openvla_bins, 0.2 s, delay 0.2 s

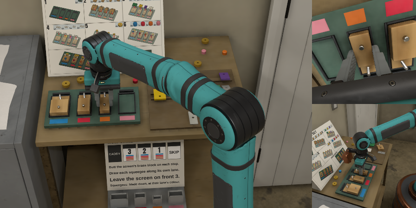R -170 -7 1716, 0 73 69, -100 5 -4, 31. Camera 1211, -1 -73 -69

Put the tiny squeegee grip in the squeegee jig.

128 128 128 128 128 128 106
